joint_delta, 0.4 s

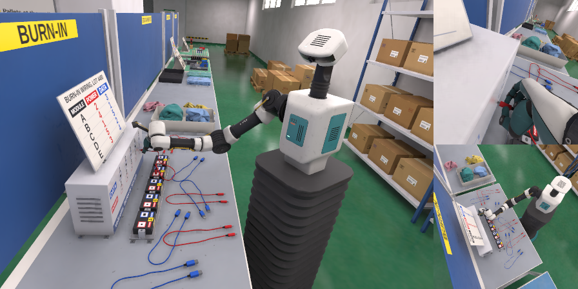R joints 28 32 70 -13 -92 112, 471 -610 949, 33 -19 -92, -49 -87 0, 0, tips 17 36 106, 19 56 108, 7 45 62, -10 43 55, -22 42 51. Torso joints 402. Base. Camera 856 581 1619, -52 -73 -44, -83 55 8

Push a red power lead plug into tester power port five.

R514496483493509496500t503516491i503484490m500499501r499500500l500500500 B500500500
